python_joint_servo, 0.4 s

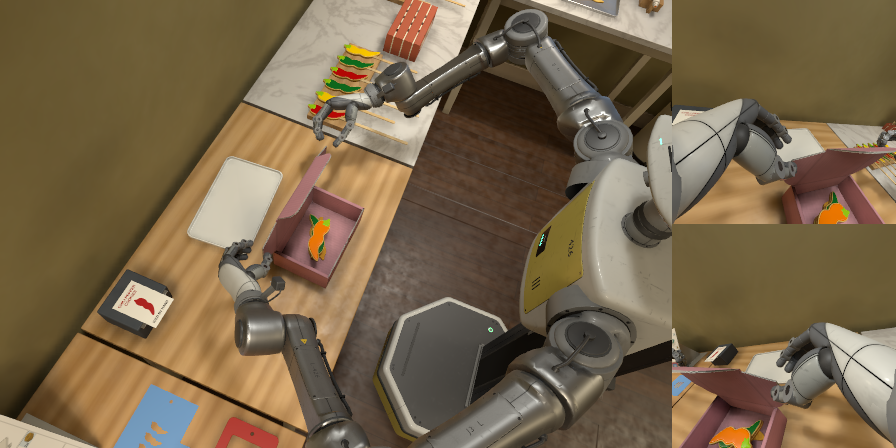R joints 59 73 -83 106 18 -2 130, 680 -190 207, 3 82 -57, 100 -4 0, 30, tips 15 27 135, 25 74 135, 7 74 135, -11 74 131. L joints 75 72 -96 106 67 2 87, 699 186 219, -4 -82 -57, -100 5 -1, 30, tips 15 -27 134, 25 -74 136, 6 -73 135, -11 -75 131. Torso joints 741. Base. Camera 469 557 1145, 9 -48 -87, -92 -37 11
right.servo_j([1.037, 1.270, -1.450, 1.844, 0.317, -0.041, 2.270])
right.gripper.move(0.030)
right.move_thumb(0.015, 0.027, 0.135)
right.move_index(0.025, 0.074, 0.135)
right.move_middle(0.007, 0.074, 0.135)
right.move_ring(-0.011, 0.074, 0.131)
left.servo_j([1.301, 1.254, -1.679, 1.848, 1.170, 0.043, 1.515])
left.gripper.move(0.030)
left.move_thumb(0.015, -0.027, 0.134)
left.move_index(0.025, -0.074, 0.136)
left.move_middle(0.006, -0.073, 0.135)
left.move_ring(-0.011, -0.075, 0.131)
torso.move(0.741)
base.move(0.000, 0.000, 0.000)

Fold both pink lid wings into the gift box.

right.servo_j([0.944, 1.175, -1.352, 1.843, 0.267, -0.147, 2.260])
right.move_thumb(0.014, 0.027, 0.135)
right.move_index(0.025, 0.073, 0.135)
right.move_middle(0.006, 0.074, 0.135)
left.servo_j([1.035, 1.142, -1.356, 1.837, 0.966, -0.146, 1.580])
left.move_thumb(0.015, -0.028, 0.134)
left.move_index(0.025, -0.073, 0.135)
torso.move(0.742)
